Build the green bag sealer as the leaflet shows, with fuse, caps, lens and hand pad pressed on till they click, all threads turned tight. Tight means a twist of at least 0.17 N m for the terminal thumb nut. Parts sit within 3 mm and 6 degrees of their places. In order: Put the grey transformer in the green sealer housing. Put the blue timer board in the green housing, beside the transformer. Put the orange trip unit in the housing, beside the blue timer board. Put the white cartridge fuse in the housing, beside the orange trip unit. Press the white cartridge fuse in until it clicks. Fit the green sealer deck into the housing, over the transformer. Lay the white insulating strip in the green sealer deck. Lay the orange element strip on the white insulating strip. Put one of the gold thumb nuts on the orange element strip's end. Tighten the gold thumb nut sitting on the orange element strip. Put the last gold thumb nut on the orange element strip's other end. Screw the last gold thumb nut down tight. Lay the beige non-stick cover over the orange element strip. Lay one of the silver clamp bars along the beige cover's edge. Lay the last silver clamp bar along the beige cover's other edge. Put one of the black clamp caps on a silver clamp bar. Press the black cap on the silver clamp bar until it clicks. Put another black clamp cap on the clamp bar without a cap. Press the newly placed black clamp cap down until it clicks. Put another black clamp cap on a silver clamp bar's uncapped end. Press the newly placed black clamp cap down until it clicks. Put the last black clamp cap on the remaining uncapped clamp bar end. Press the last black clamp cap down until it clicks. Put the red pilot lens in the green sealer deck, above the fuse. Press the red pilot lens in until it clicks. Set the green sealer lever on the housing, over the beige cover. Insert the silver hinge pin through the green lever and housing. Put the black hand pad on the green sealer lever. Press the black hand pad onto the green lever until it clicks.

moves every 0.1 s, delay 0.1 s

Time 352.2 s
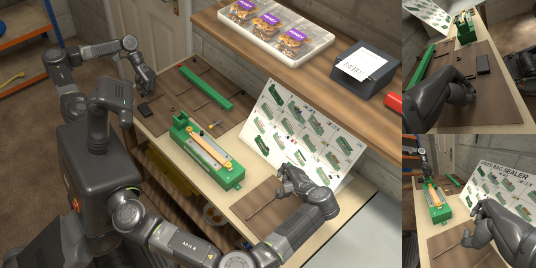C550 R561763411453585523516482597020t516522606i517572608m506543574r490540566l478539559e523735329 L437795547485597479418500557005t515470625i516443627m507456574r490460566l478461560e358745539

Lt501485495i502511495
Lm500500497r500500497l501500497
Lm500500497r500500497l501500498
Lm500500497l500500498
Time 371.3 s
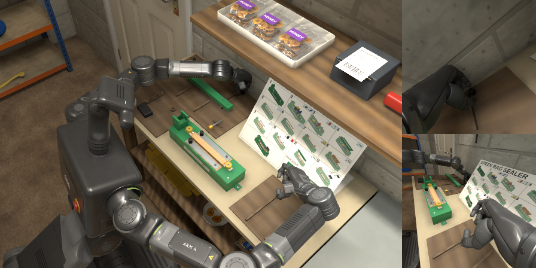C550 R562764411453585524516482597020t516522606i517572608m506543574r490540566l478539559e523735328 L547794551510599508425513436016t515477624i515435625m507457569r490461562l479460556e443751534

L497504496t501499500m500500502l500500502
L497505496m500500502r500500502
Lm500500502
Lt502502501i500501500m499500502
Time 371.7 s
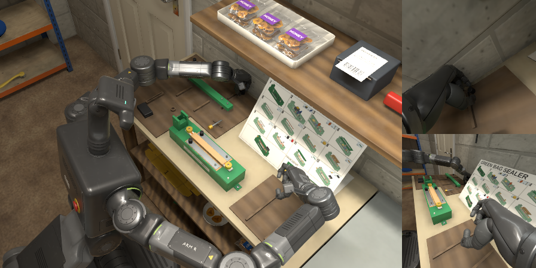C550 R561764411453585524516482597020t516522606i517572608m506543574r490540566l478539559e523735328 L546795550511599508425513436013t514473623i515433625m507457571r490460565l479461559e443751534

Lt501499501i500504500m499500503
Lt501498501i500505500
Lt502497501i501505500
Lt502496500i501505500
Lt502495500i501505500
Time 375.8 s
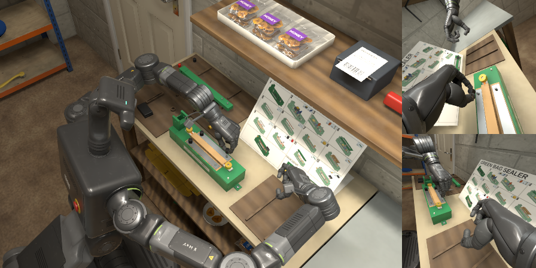C550 R562764411453585524516482597020t516522606i517572608m506543574r490540566l478539559e523735328 L524774454511599493418513556004t513468624i516444625m507455563r490457556l478458551e449744530

L499505501499500500500
hold
L499500501
hold
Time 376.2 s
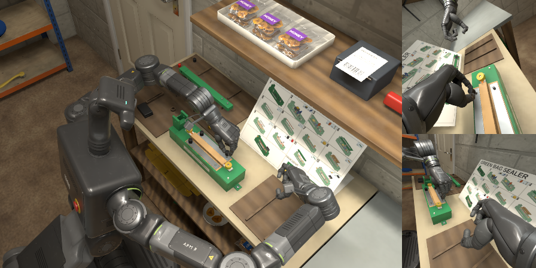C550 R562764411453585524516482597020t516522606i517572608m506543574r490540566l478539559e523735328 L524777453511599492418513556004t513468624i516444625m507455563r490457556l478458551e449746530

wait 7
L497500499501500500500
L497500498
L498500499
L499500500
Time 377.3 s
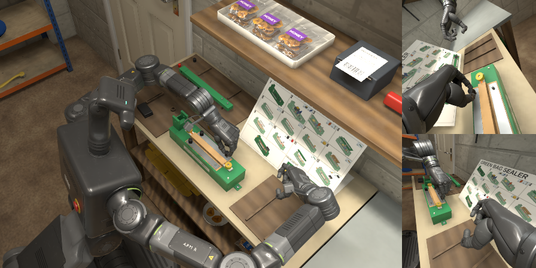C550 R562764411453585524516482597020t516522606i517572608m506543574r490540566l478539559e523735328 L524777453511599493418513556004t513468624i516444625m507455563r490457556l478458551e449746530

L500501501
hold
L500500500
L500501500
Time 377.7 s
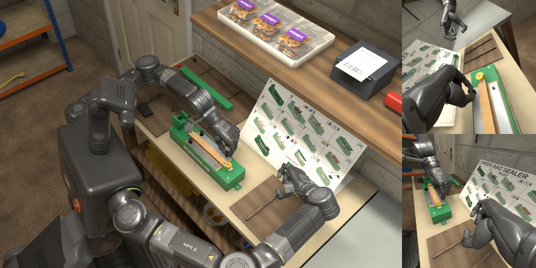C550 R562764411453585524516482597020t516522606i517572608m506543574r490540566l478539559e523735328 L524777453511599493418513556004t513468624i516444625m507455563r490457556l478458551e449746530

L499501500
L499499500
hold
hold
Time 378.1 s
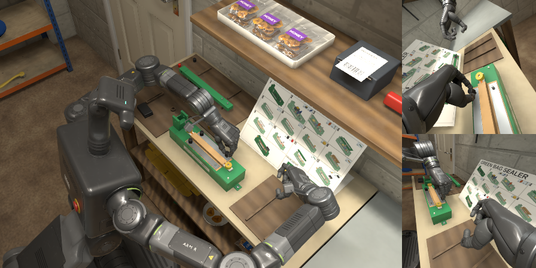C550 R562764411453585524516482597020t516522606i517572608m506543574r490540566l478539559e523735328 L524778453510599493418512556004t513468624i516444625m507455563r490457556l478458551e449747529

hold
hold
hold
hold
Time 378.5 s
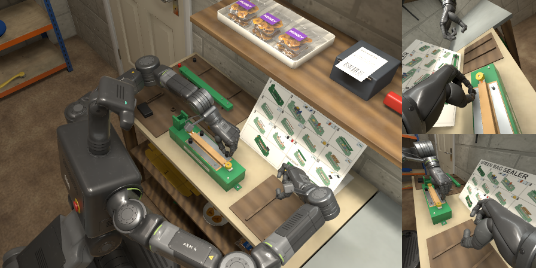C550 R562764411453585524516482597020t516522606i517572608m506543574r490540566l478539559e523735328 L524778453510599493418512556004t513468624i516444625m507455563r490457556l478458551e449747529

L499498500502500499500
L499496499504500498500
L499496499504500497500
L499499500
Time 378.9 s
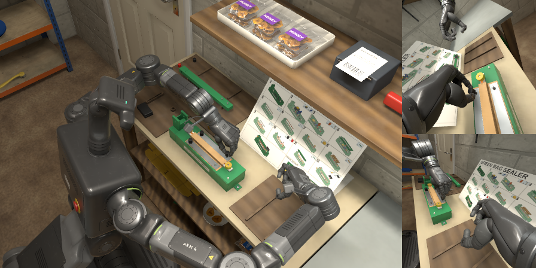C550 R562764411453585524516482597020t516522606i517572608m506543574r490540566l478539559e523735328 L525777453512599497418512557004t513468624i516444625m507455563r490457556l478458551e450746529

hold
L499501501
hold
L499501500
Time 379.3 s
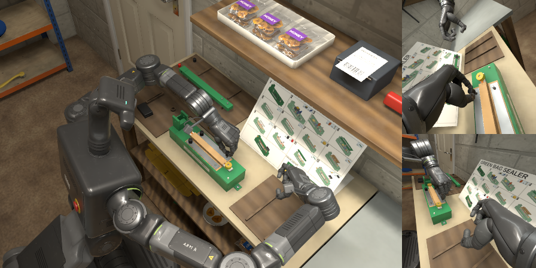C550 R562764411453585524517482597020t516522606i517572608m506543574r490540566l478539559e523735328 L525777453513599497419512557004t513468624i516444625m507455563r490457556l478458551e450745529

hold
L499502500
hold
L499502500
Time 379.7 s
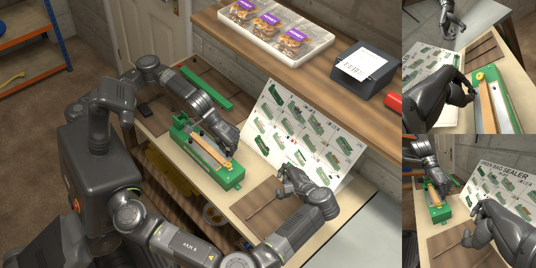C550 R562764411453585524516482597020t516522606i517572608m506543574r490540566l478539559e523735328 L525777453513599498419512557004t513468624i516444625m507455563r490457556l478458551e450746529

L499499500
hold
hold
hold
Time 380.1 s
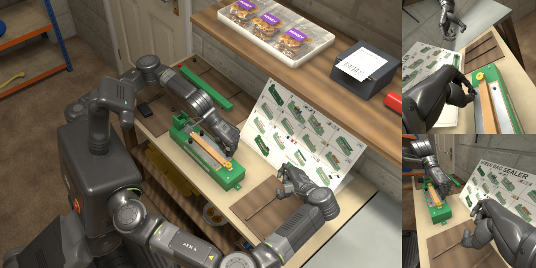C550 R562764411453585524516482597020t516522606i517572608m506543574r490540566l478539559e523735328 L525777453513599498418512557004t512468624i516444625m507455563r490457556l478458551e450745529

hold
hold
L498499500
L496497500501500500500
L496497500502500500500
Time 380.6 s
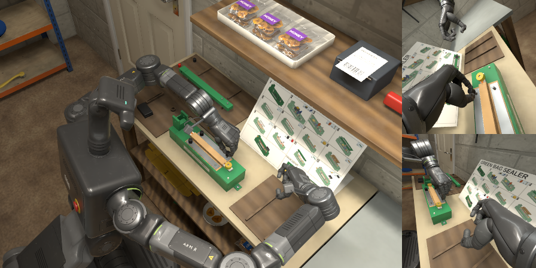C550 R562764411453585524516482597020t516522606i517572608m506543574r490540566l478539559e523735328 L525777453513599498419512557004t512468624i516444625m507455563r490457556l478458551e450745529

hold
L498499499
L499500500
L499501500
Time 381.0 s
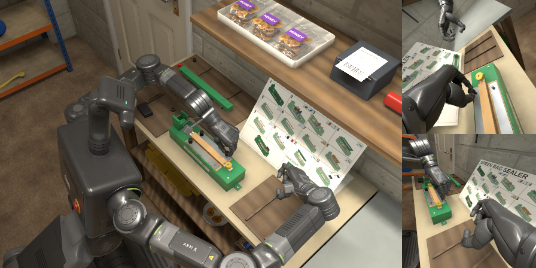C550 R562764411453585524516482597020t516522606i517572608m506543574r490540566l478539559e523735328 L524777453513599499418511557004t512468624i516444625m507455563r490457556l478458551e450745529

hold
L499500500
L499500500
L499501500
